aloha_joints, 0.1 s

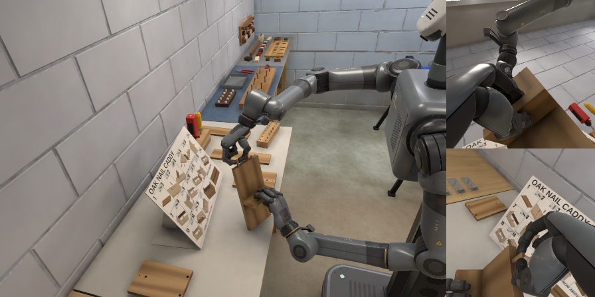R joints 75 30 -65 92 63 -62 53, 600 129 268, -16 19 -97, 87 49 -5, 0, tips 18 36 107, 25 56 108, 6 45 63, -14 43 57. L joints -15 14 -16 92 -20 49 26, 509 139 144, 83 -53 -18, -9 18 -98, 9, tips 17 -32 123, 25 -59 125, 6 -57 124, -13 -56 121. Torso joints 759. Base. Camera 339 898 892, 31 -77 -57, -95 -31 -8
[-0.269, 0.238, -0.273, 1.600, -0.349, 0.860, 0.447, 0.09, 0.017, -0.032, 0.123, 0.025, -0.059, 0.125, 0.006, -0.057, 0.124, -0.013, -0.056, 0.121, 1.302, 0.526, -1.136, 1.607, 1.095, -1.085, 0.932, 0.00, 0.018, 0.036, 0.107, 0.025, 0.056, 0.108, 0.006, 0.045, 0.063, -0.014, 0.043, 0.057, 0.759, 0.000, 0.000, 0.000]

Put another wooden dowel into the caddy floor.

[-0.267, 0.237, -0.273, 1.596, -0.348, 0.861, 0.447, 0.00, 0.026, -0.079, 0.095, 0.022, -0.028, 0.108, 0.006, -0.043, 0.117, -0.013, -0.049, 0.118, 1.301, 0.526, -1.137, 1.607, 1.094, -1.085, 0.931, 0.02, 0.018, 0.033, 0.107, 0.025, 0.059, 0.108, 0.006, 0.045, 0.063, -0.014, 0.043, 0.057, 0.759, 0.000, 0.000, 0.000]
